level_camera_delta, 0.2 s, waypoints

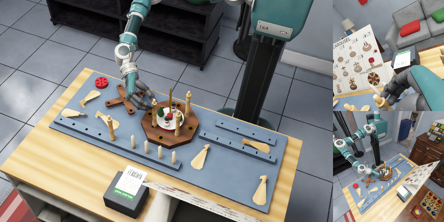R -43 972 828, 80 42 -42, -49 5 -87, 11, tips 14 35 124, 24 62 126, 6 59 125, -10 42 56, -22 41 51. Base. Camera 1948, 1 78 63, 100 -1 0

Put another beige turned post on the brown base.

R500500501500500500489t502520493i498489496m500492496r500499500l500500500 B500500500
